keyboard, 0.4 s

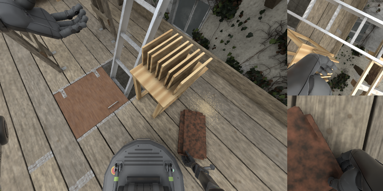R 374 965 -167, -16 64 75, 13 77 -63, 22, tips 17 41 124, 21 82 126, 3 73 129, -14 83 122, -28 87 109. L -186 131 312, 86 -22 46, 1 -89 -45, 67, tips 15 -6 124, 21 -88 125, 4 -88 125, -12 -89 122, -27 -87 110. Base. Head 0 40. Camera 1008, 0 93 36, 100 0 0

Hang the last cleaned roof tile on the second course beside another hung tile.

R> d4 r28 w8 x18 thumb 0 -3 2 L> d1
